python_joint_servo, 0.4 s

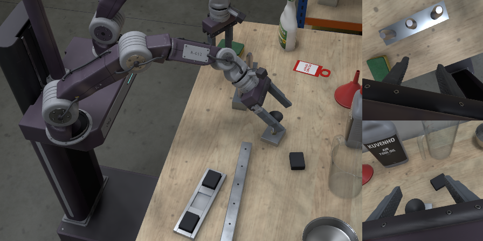R joints -24 51 63 -43 31 58, 693 -4 148, 72 -6 -70, -7 -100 1, 92. L joints 6 23 91 0 66 -41, 445 227 166, 0 0 -100, -58 -81 0, 59. Torso joints 683. Camera 759 -1033 1321, -23 61 -76, 96 28 -7
right.servo_j([-0.418, 0.891, 1.102, -0.745, 0.534, 1.018])
right.gripper.move(0.092)
left.servo_j([0.099, 0.401, 1.589, -0.003, 1.149, -0.719])
left.gripper.move(0.059)
torso.move(0.683)

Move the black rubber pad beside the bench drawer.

right.servo_j([-0.182, 1.114, 0.865, 0.063, 0.382, -0.084])
right.gripper.move(0.078)
left.servo_j([0.099, 0.398, 1.593, -0.003, 1.149, -0.718])
